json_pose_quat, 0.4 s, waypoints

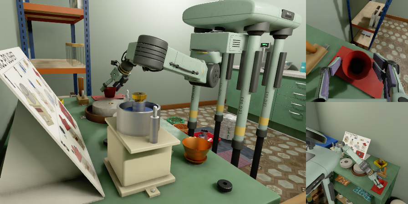R 473 -429 903, 20 -66 -72, -96 -28 0, 86. Base. Camera 965 590 1135, -60 -76 -26, -79 61 5
{"arm": {"position": [0.473, -0.429, 0.903], "rotation": [0.221, 0.743, -0.556, 0.299], "gripper": 0.086}, "base": [0.000, 0.000, 0.000]}

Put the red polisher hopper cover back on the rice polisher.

{"arm": {"gripper": 0.055}}
